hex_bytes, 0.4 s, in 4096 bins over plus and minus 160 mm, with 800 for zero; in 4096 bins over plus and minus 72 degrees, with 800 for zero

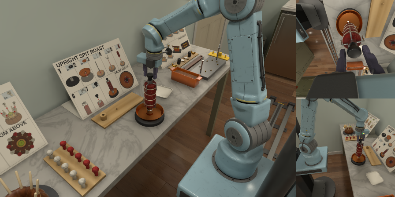R 29 475 806, 0 100 0, -85 0 53, 38. Base. Camera 722, 0 60 80, 100 -1 0

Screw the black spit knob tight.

76B8408017FA7FF34F7A8800800800
